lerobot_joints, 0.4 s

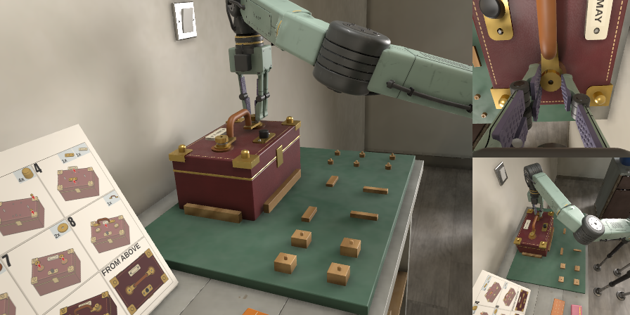R joints -39 109 79 77 74 104 48, 793 -21 982, 0 0 -100, 100 0 0, 24. Torso joints 591. Camera 333 851 1223, 48 -81 -34, -87 -48 -8
{"j1.pos": -38.9, "j2.pos": 108.5, "j3.pos": 79.1, "j4.pos": 77.0, "j5.pos": 74.0, "j6.pos": 104.1, "j7.pos": 48.1, "grip.pos": 20, "t1.pos": 590.7}

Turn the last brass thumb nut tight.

{"j1.pos": -38.5, "j2.pos": 107.0, "j3.pos": 77.2, "j4.pos": 77.0, "j5.pos": 75.8, "j6.pos": 105.6, "j7.pos": 74.9, "grip.pos": 33, "t1.pos": 590.7}
